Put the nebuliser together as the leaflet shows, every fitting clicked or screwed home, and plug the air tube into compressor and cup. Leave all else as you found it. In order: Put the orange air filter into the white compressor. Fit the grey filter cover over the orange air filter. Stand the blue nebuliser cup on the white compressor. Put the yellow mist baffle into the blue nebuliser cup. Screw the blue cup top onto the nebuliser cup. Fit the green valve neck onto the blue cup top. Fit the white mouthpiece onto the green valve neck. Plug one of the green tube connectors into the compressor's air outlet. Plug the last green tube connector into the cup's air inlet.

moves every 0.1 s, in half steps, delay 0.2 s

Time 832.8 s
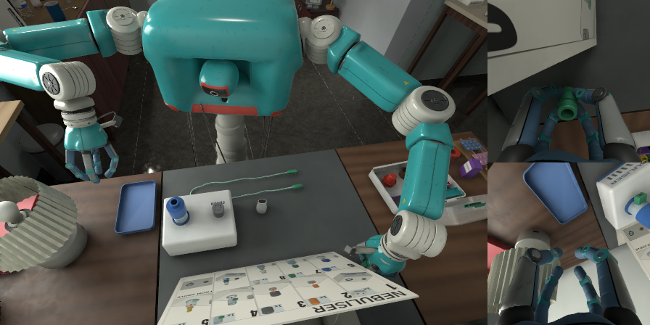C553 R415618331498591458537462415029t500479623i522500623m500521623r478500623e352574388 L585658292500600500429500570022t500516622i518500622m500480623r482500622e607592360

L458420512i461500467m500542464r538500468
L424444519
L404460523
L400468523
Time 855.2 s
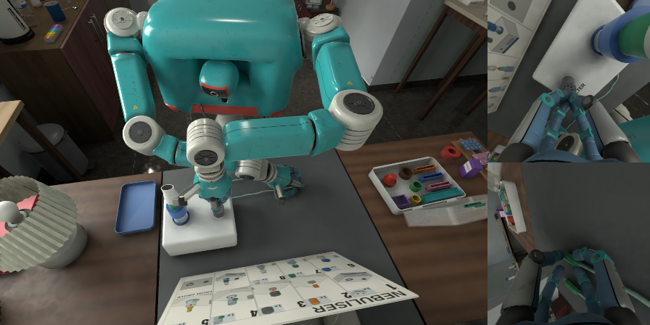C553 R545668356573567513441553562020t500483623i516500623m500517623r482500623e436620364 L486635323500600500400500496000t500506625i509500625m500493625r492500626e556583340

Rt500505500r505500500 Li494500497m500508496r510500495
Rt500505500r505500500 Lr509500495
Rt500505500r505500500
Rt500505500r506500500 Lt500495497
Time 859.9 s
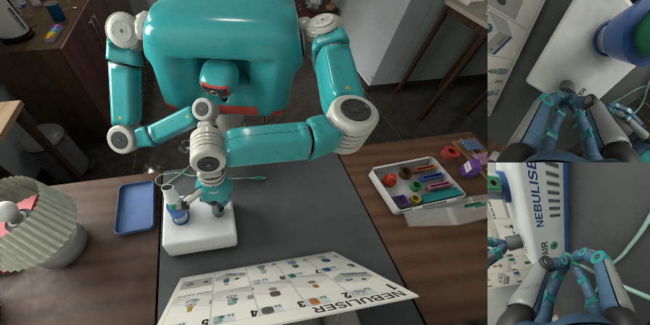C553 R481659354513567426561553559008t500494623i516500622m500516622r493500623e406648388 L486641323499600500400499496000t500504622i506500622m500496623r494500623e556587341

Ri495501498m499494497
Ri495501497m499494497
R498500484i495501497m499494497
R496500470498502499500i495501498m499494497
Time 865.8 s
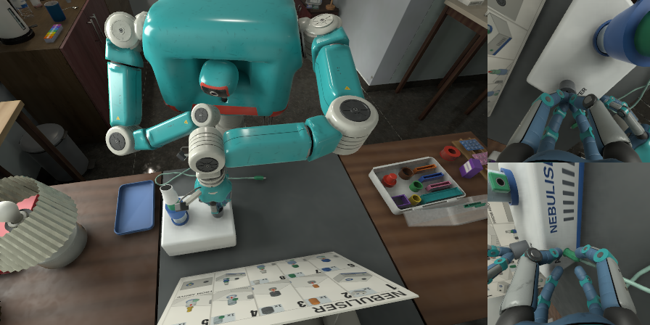C553 R481655346513572432561548563032t500478623i522500623m500523623r478500623e408645383 L486640323500600500400500496000t500505622i507500622m500495622r494500623e556585340

R513488510523520477500 L483398499t500517501
R513494510519524478500 L474394495m500490501
R513496510517526477500 L467394496
R513496510519526478500 L450404495t500501500
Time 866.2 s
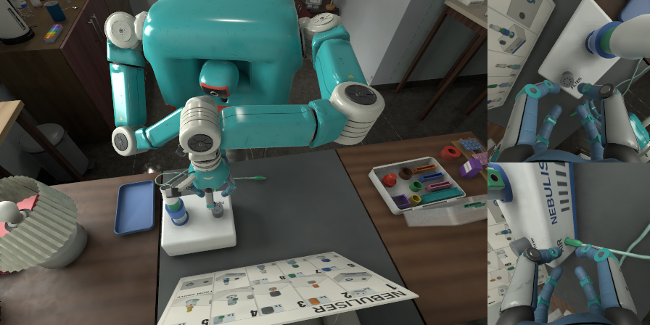C553 R484652348518581444570529565033t500477623i523500623m500523623r477500623e413647385 L484623322500600500400500496042t500528623i528500623m500472623r472500623e553577340

R513498510519526478500 L433420492499500497500
R511498509517526477500 L424454488e409454532
R510498511518526475500 L424486488e415476534
R512498512520524476500 L445510491e438500525
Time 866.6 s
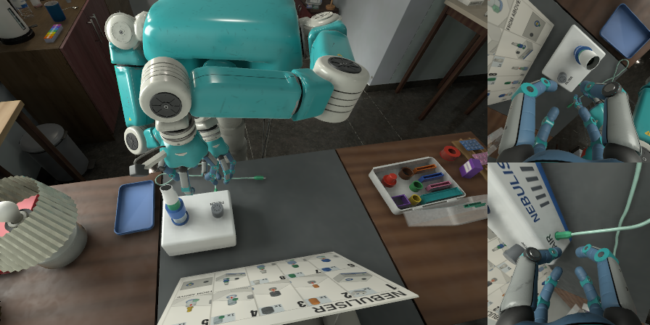C553 R487652351522585453586506551033t500477623i523500623m500523623r477500623e421651392 L472602320500600500400500496049t500532623i531500623m500469623r468500623e535562345

R513498510519524478500 L468522494e463512514
R514498508521524478500 L486516496
R513500510521524478500
R512500512521524478500e517506521
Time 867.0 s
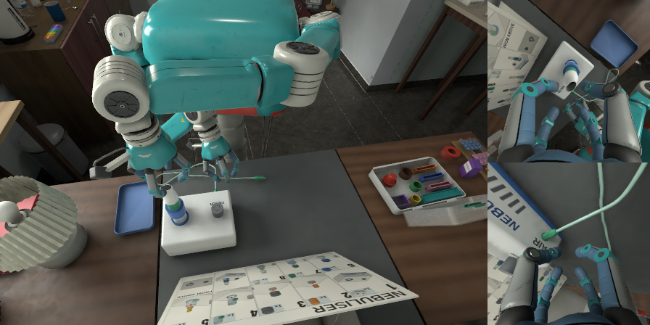C553 R489652353529587461593484533033t500477623i523500623m500523623r477500623e427654398 L461604318501600500400501496049t500532623i532500623m500469623r468500623e525563349

R513500510521524478500e510504513
R511502509523524477500e499502506
R511504509525524478500e500504509
R513504510524522480500e498502505
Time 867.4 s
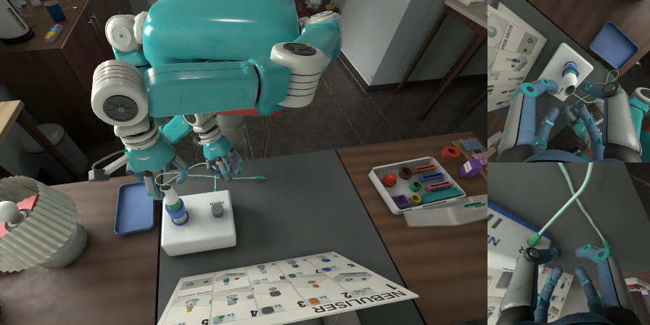C553 R492652355537588469593465512033t500477623i523500623m500523623r477500623e429655401 L461605318500600500400500496049t500532623i532500623m500469623r468500623e525563349

R513504510524522480500e501504512
R511504509525520478500e503506517
R512504512525520478500e498508514 L499498502
R512506512524520480500e502508516
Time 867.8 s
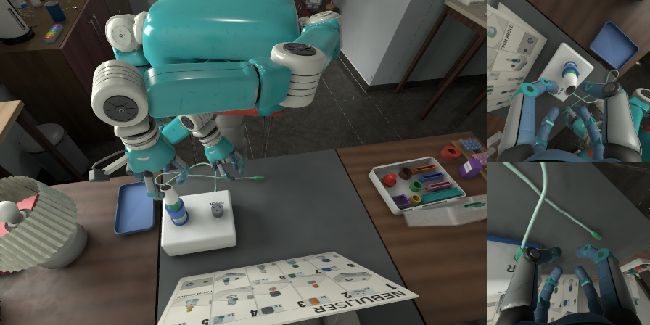C553 R495653357545587479587452489033t500477623i523500623m500523623r477500623e430656404 L461605318500600500400500496049t500532623i532500623m500469623r468500623e525563349

R513508510527520479500e499506517
R513506510527520479500e497506516
R511506509527520479500e503506523
R510508511527518479500e507508529
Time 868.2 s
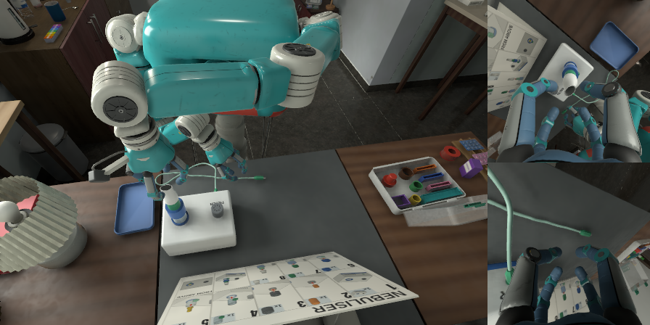C553 R498655359556582488575444466033t500477623i523500623m500523623r477500623e429657407 L461604318500600500400500496049t500532623i532500623m500469623r468500623e525563349

R512508512527518479500e497508523
R512508512526520481500e498508523
R511508509526520481500
R511506509523518482500
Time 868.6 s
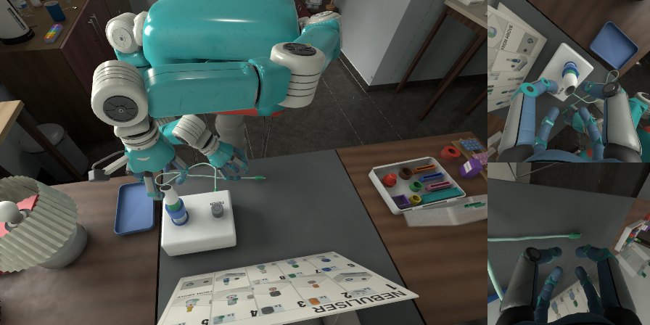C553 R501657362566575495561443445033t500477623i523500623m500523623r477500623e429659412 L461605318500600500400500496049t500532623i532500623m500469623r468500623e525563349

R509504509520514485500e502504525
R506500507511508490500e495502511
hold
R499498502500500500500
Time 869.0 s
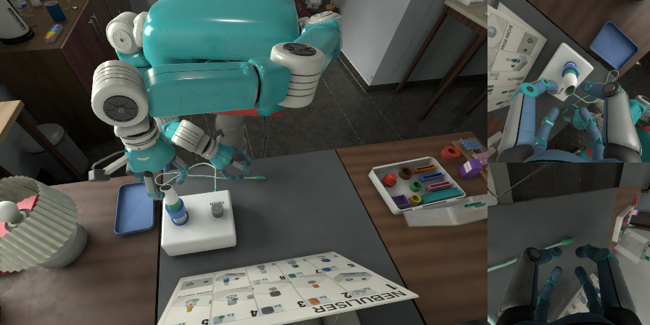C553 R503658364573568498547447430033t500477623i523500623m500523623r477500623e431660417 L461604318500600500400500496049t500532623i532500623m500469623r468500623e525563349

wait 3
R501498503
R500496504
R500496504
hold
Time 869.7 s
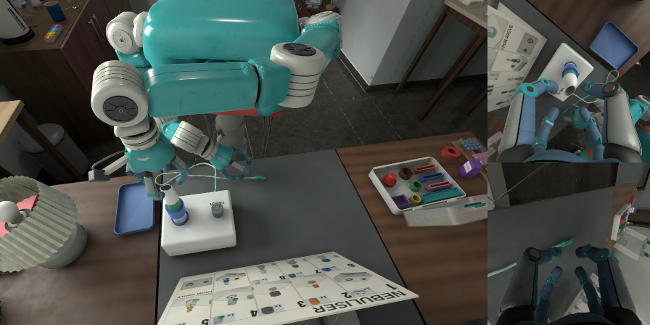C553 R503658364574567498546447428033t500477623i523500623m500523623r477500623e430660417 L461605318500600500400500496049t500532623i532500623m500469623r468500623e525563349

hold
R513506501 L498508504
R525512502 L498522505
R540520503500498500500e497498488 L498534505
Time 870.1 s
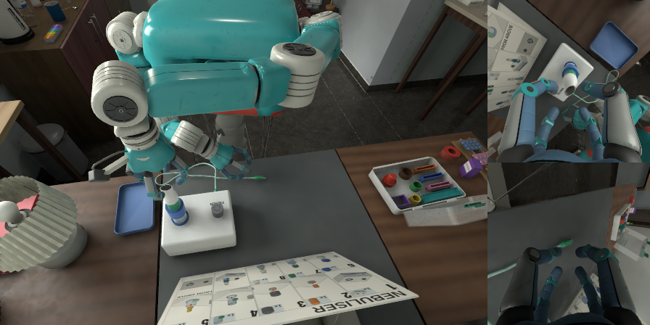C553 R504659364574567498546447428033t500477623i523500623m500523623r477500623e431660418 L461605318500600500400500496049t500532623i532500623m500469623r468500623e525563349

R545526502e494498484 L498540504
R535528500e499498493 L499542502
R523524502 L499542502
R514522502 L499536502
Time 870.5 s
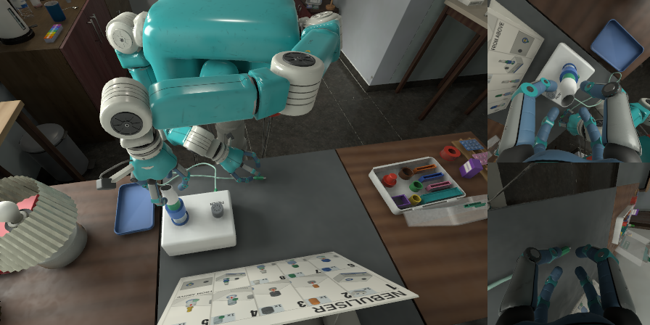C553 R512664364574567499546448429033t500477623i523500623m500523623r477500623e431660416 L461614319501600500400501496049t500532623i532500623m500469623r468500623e526568347

R508518501 L499528502
R504510502 L499514502
hold
Rt500498501
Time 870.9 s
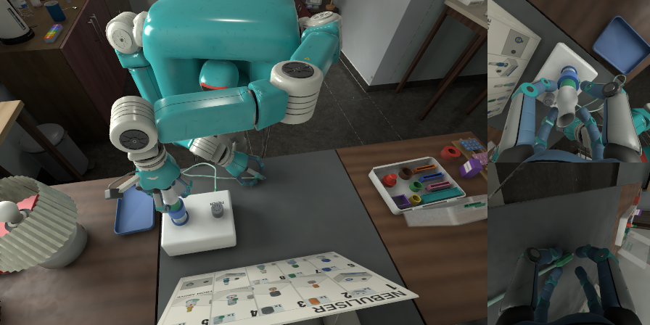C553 R514668365574567499546447429032t500478623i523500623m500523623r478500623e431660416 L460620319501600500400501496049t500532623i532500623m500469623r468500623e526571347

Rr498500501 L502496501
Rt500502501i495500500m500495500r503500501
R501506498t500503501m500494500r504500501
R504506495t500504501i494500500
R504506495t500504501i494500500m500494500r504500501
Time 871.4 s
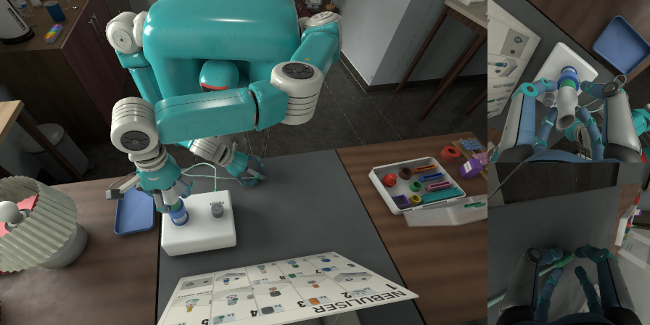C553 R514668364574567499546447429026t500481623i520500624m500520624r481500623e431660416 L461620319501600500400501496049t500532623i532500623m500469623r468500623e526571347

Rt500498501i494500500m500494500r499500501
Rt500497500i494500499m500494499r498500500
Ri494500500m500494500
Ri494500499m500494499
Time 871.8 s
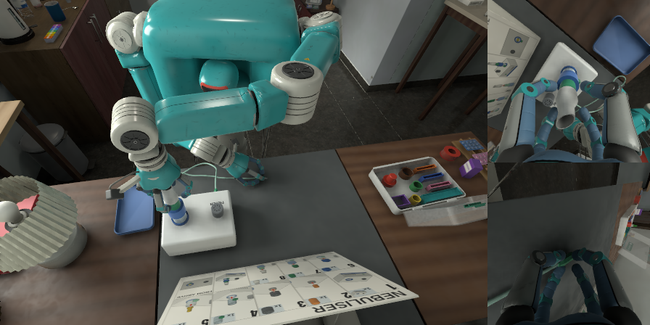C553 R515668364574567499546447429018t500484623i515500624m500515624r484500623e431660416 L461620319501600500400501496049t500532623i532500623m500469623r468500623e526571347

Ri495500500m500495500
Ri494500500m500494500
Ri495500500m500495500
Ri494500500m500494500
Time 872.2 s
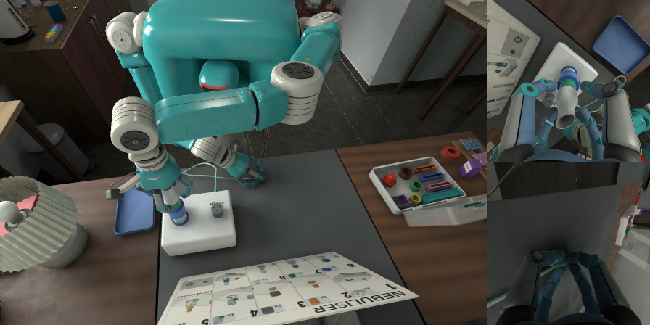C553 R515669364575567499546447429012t500483622i508500624m500509624r483500622e431660416 L461620319501600500400501496049t500532623i532500623m500469623r468500623e526571347

Rt500503499i492500495m500492495r505500498
Rt500508496i485500489m500485489r513500494
Rt500512495i480500485m500480485r518500491
Rt500511495i481500486m500481486
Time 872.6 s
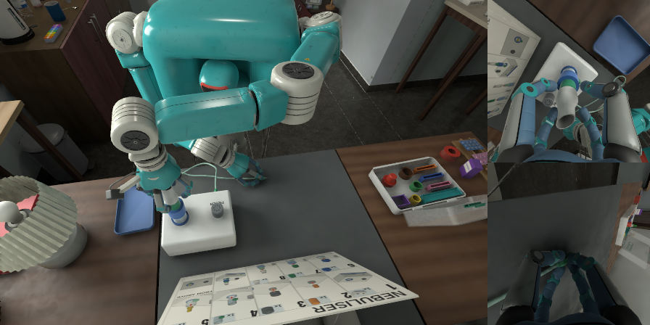C553 R515669364575567499546447429010t500484622i507500624m500507624r484500622e431660416 L461620319501600500400501496049t500532623i532500623m500469623r468500623e526571347

Rm500482487
R497500501 Lt500497500i496500500m500504500r504500500
R499488502 Lt500489500i488500500m500512500r512500500
R496470500500502500500e492498483 Lt500489500m500512500
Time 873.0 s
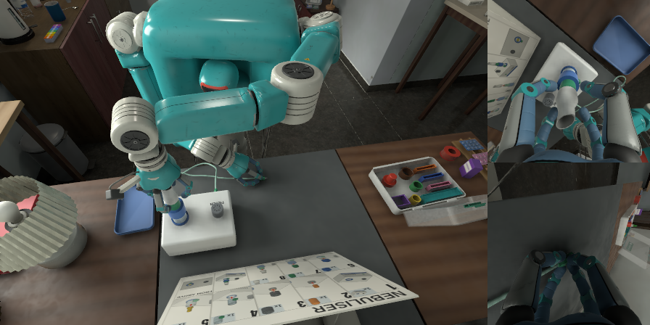C553 R515669364575567499546447429007t500485622i506500623m500505622r485500622e431660416 L461620319501600500400501496049t500531623i532500623m500469623r468500623e526571347

R484450497500510500500t500508495i485500490m500486490r512500493e481498478 Lt500489500i488500500m500512500r512500500
R468440492500522500500t500506497i488500493m500488493r510500496e483500490 Lt500497499i494500498m500506498r506500498
R457440488500530500500e493502506 Lt500489494i480500490m500519490r517500491
R452444485500534500500i487500492r510500495 Lt500481488i470500480m500530480r527500482
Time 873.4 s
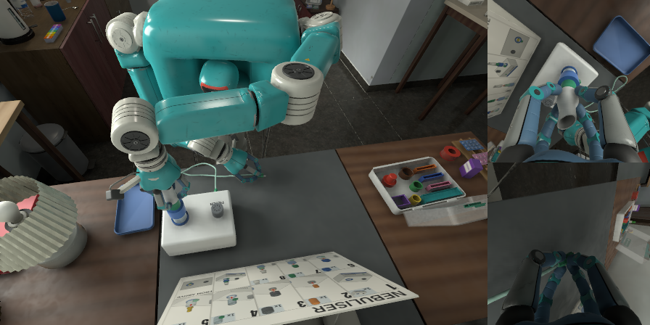C553 R511660362574567493540447425008t500485622i506500622m500505622r485500622e429659413 L461620318501600500400501496028t500520623i522500624m500479624r480500623e526571347

R448448483500536500500 Lt500480488i468500479m500531479r527500482
R448454483500536500500 Lt500478486i466500475m500533475r530500478
R450464484500534500500 L500500504t500476484i463500472m500536472r533500475
R449472486500534500500 L499504502t500474481i461500467m500539467r535500471
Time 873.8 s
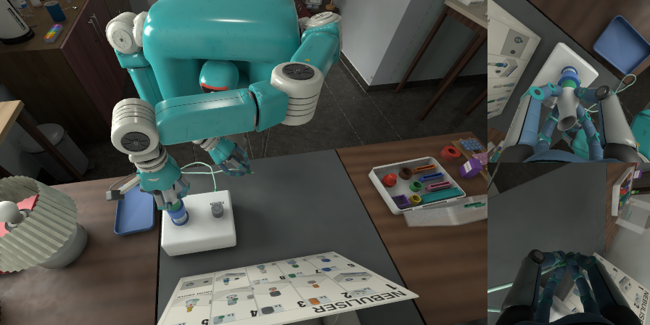C553 R502651359570567477523447418008t500484622i506500623m500506622r485500622e429660415 L461621318501600500400501496025t500519622i521500622m500481622r482500621e526572347

R449478486500536500500 L499508502m500538468
R450484484500536500500 L500512504i461500468
R449488482498536499500 L501516503r535500472
R449492482500536500500 L499522502
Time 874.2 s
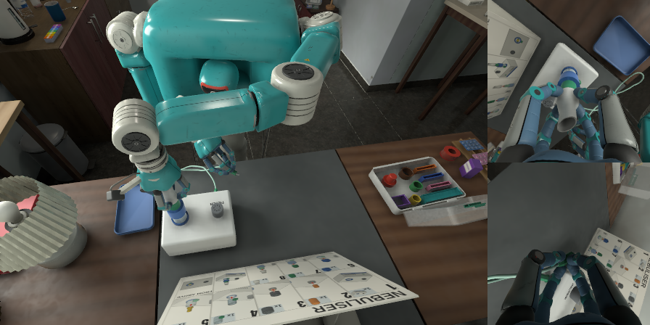C553 R490645354561567457498448415008t500484622i506500623m500506622r485500622e429661419 L461621318500600500400500496024t500518621i520500622m500481622r483500620e526572347

R448494483500536500500 L499526502
R449494482500536500500 L499528502
R447496481500536500500 L499528502
R448494479500536500500
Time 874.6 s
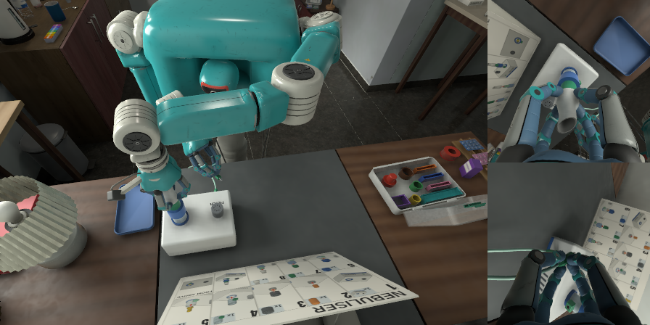C553 R480644350549567444478447418008t500484622i506500623m500506622r485500622e429661422 L461622318500600499400500496024t500518620i520500621m500481621r483500620e526572347

R450494480500536500500
R450494480500536500500
R447496481500536500500
R450496480500536500500
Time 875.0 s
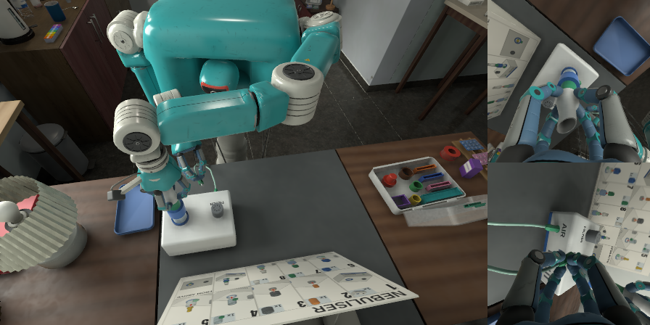C553 R467643345530567432455447428008t500484622i506500623m500506622r485500622e431661426 L461622318500600499400500496024t500518620i520500621m500481621r483500620e526572347

R458494481500530500500
R467496485500524500500e495500491 L501528503
R480498491500514500500e487502490
Rr510499495
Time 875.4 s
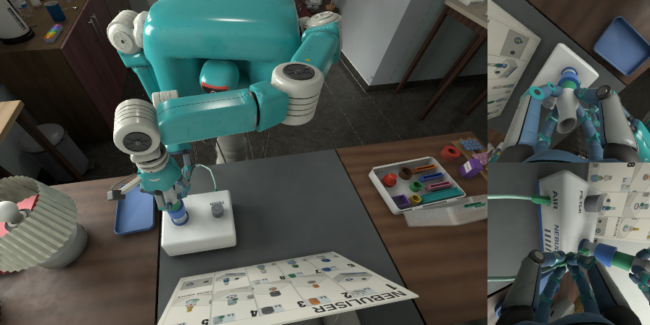C553 R458643342514567427440447440008t500484622i506500623m500506622r485500622e432661425 L461622318500600499400500496024t500518620i520500621m500481621r483500620e527572346

Rr510499495
Rr510499495
Rr510499495 L499528502503500499500
Rt500507496r510499495
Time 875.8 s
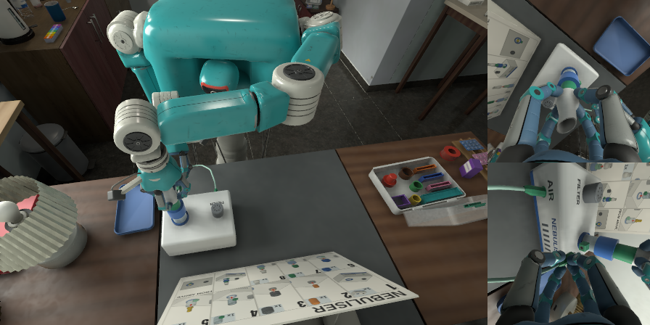C553 R457643341513567427439447441008t500484622i506500623m500506622r485500622e431661424 L461622318500600499400500496024t500518620i520500621m500481621r483500620e527572346

R499498497r510498495
R500498496r510498495
Rt500507497r510498495
Rr510498495
Rr510498495
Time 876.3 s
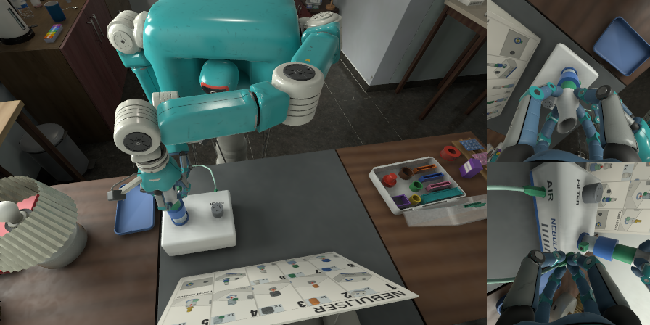C553 R457643341513567427439447441008t500484622i506500623m500506622r485500622e431661424 L461622318500600499400500496024t500518620i520500621m500481621r483500620e527572346

Rr510498495
Rr510498495
R498502490r510498495
R500506476498498499500r510498495
R501508468r510498495
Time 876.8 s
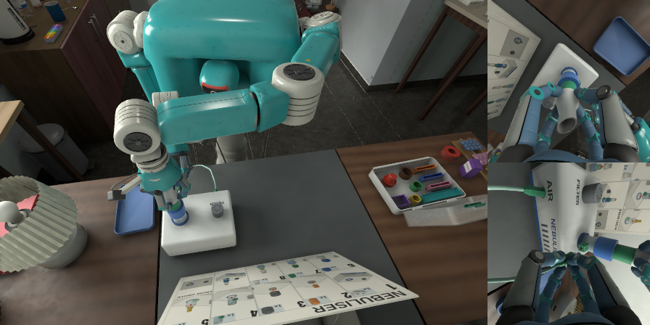C553 R457643341513567427439447441008t500484622i506500623m500506622r485500622e431661424 L461622318500600499400500496024t500518620i520500621m500481621r483500620e527572346

R502506466r510498495
R502500470500498500500r510498495
R501498478r510498495
R500498485r510498495
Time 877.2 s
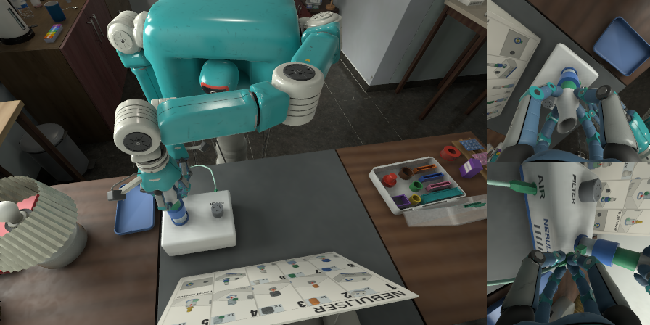C553 R458644335514566426439447441008t500484622i506500623m500506622r485500622e431661421 L461622318500600499400500496024t500518620i520500621m500481621r483500620e527572346

R500500489t500508496i486500491m500486491r512498494
Rt500510495i484500490m500484490r514498493
Rt500511494i482500488m500482488r516498491
Rr516498492
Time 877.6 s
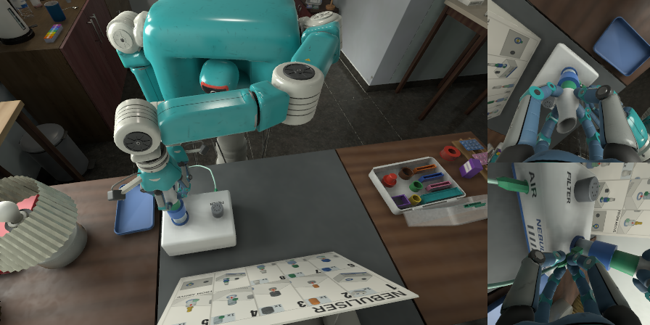C553 R458644333514566427440447440008t500484622i506500622m500505622r484500622e431660419 L461622318500600499400500496024t500518620i520500621m500481621r483500620e527572346

Rr516498492
Rr515498492
Rt500512493i480500486m500480486r518498490
R501502494496500498500t500521486i469500473m500470473r529498479
R501502492494502499500t500527479i463500460m500463460r537499468
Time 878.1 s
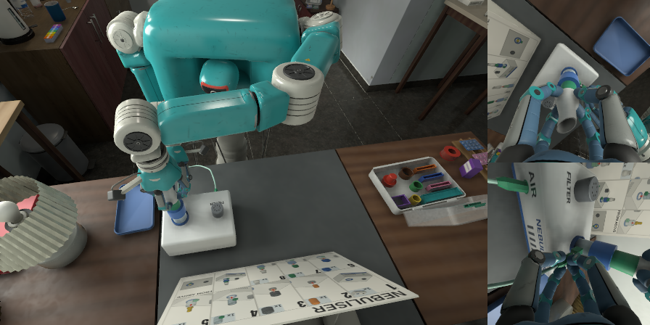C553 R458644333514566427440447441007t500485622i506500622m500505622r485500621e431660419 L461622318500600499400500496024t500518620i520500621m500481621r483500620e527572346

Rt500527479i463500459m500463459r537499468
R502502490496500500500t500526481r537500467
R503504488496500498500
R502504486496500498500m500464460
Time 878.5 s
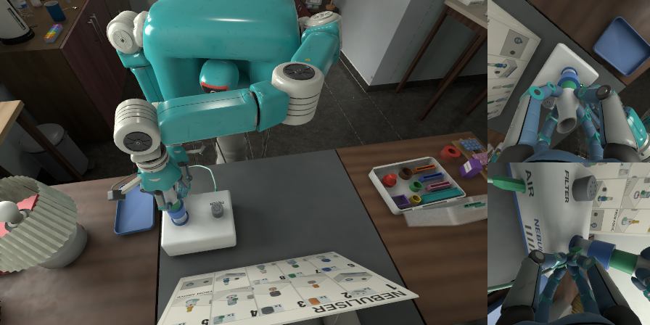C553 R458644333514564424439445443004t500487620i505500622m500505622r485500621e431661420 L461622318500600499400500496024t500518620i520500621m500481621r483500620e527572346

R504504480
R506504476
R504502476
R504502480
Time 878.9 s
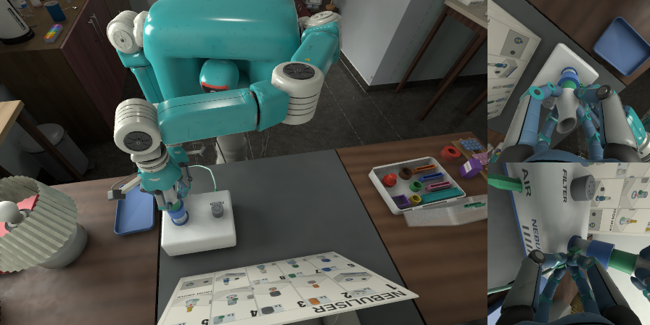C553 R458644331514562423438445444004t500487620i505500622m500504621r485500621e430661420 L461622318500600499400500496024t500518620i520500621m500481621r483500620e527572346

hold
R504504480
hold
hold
R505506478487500499500
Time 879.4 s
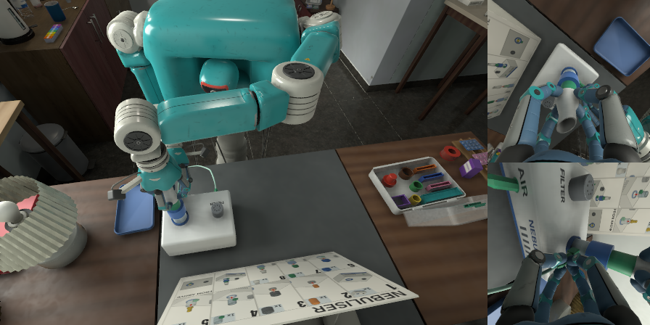C553 R458644331513563423438445444004t500487620i505500622m500504621r485500621e431661420 L461622318500600499400500496024t500518620i520500621m500481621r483500620e527572346

R505508478479502497500
R506508476480500496500
R507508475486500498500
R508506473496502498500
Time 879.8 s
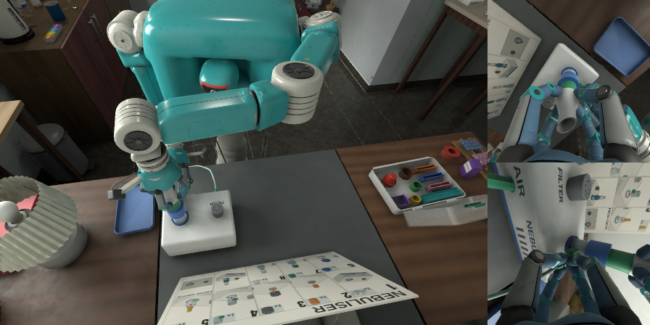C553 R458644331513556418437441450004t500487620i505500622m500504621r485500621e429661423 L461622318500600498400500495024t500518620i521500621m500481621r483500620e527572346

R506504472507504499500
R504504471506496501500
R503504473502488501500
R503504473496492500500
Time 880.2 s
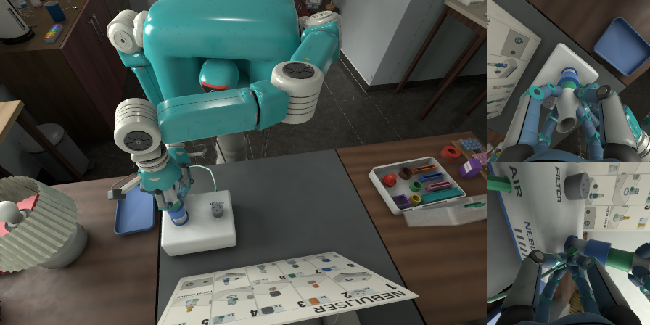C553 R458644331511557419436442450003t500487620i505500622m500504621r485500621e430661424 L461622318500600498400500495024t500518620i521500621m500481621r483500620e527572346

R505506474492502499500
hold
hold
hold
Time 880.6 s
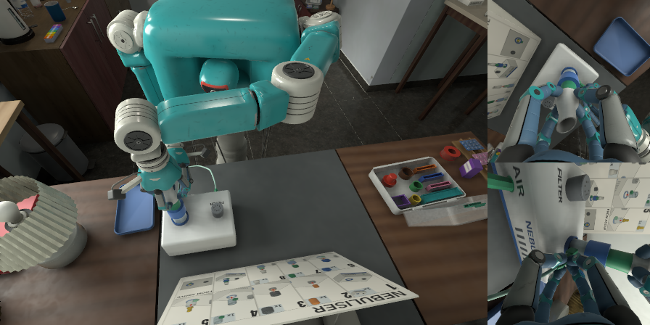C553 R458644331513556418437441450003t500487620i505500622m500504621r485500621e429662424 L461622319500600498400500495024t500518620i521500621m500481621r483500620e527572346

R504504482498498499500
R500502489500498500500
R499500497
R498498504503500499500
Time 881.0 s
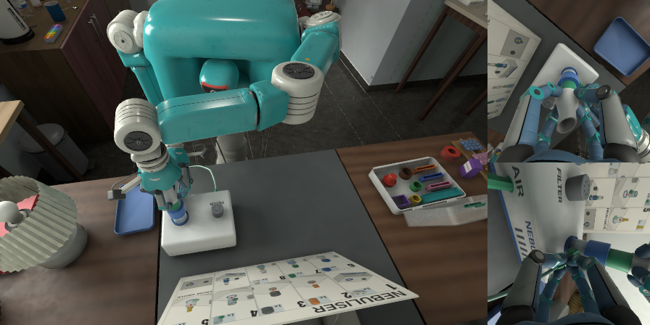C553 R458644331513556418437441449003t500487620i505500622m500504621r485500621e429662425 L461622318500600499400500496024t500518620i520500621m500481621r483500620e527572346

R498498504
R498498504t500522484i465500464m500466466r535500470
Rt500520486i468500469m500469470r532500474
Ri467500468m500468469r533500473
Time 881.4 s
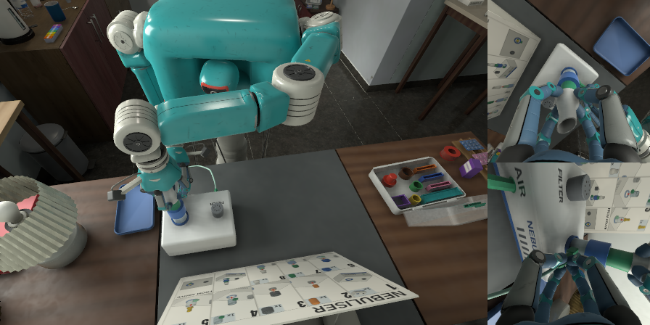C553 R458644332513557419437442449003t500487620i505500622m500504621r485500621e430662425 L461622318500600499400500496024t500518620i520500621m500481621r483500620e527572346

Rt500521485i466500466m500467468r534500472
R498498499t500515491i475500478m500476479r527500481
Rt500502499i497500494m500498495r510500495
Rt500493503i514500501m500515502r495500501
Rt500492503i515500502m500517503r493500502
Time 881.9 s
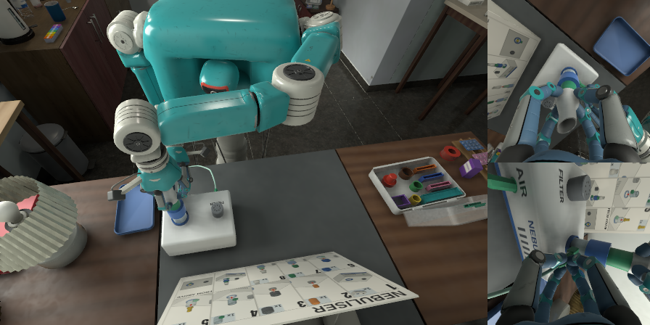C553 R458644332514557419437442449004t500487620i505500622m500504621r485500621e430662425 L461622318500600499400500496024t500518620i520500621m500481621r483500620e527572346

Rt500492502r493500501
Rr495500501
R499500497t500498500r498500500
Rt500501500i502500500r501500500
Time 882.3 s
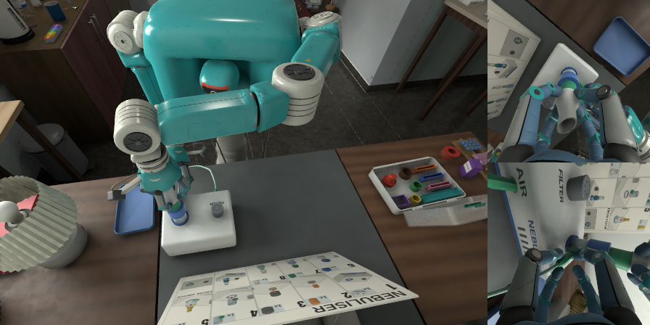C553 R458644332514557419437442449027t500478623i519500623m500519623r479500623e430662425 L461622318500600499400500496024t500518620i520500621m500481621r483500620e527572346

R499500502r501500500
R498500505
R498498505
R498498504
hold
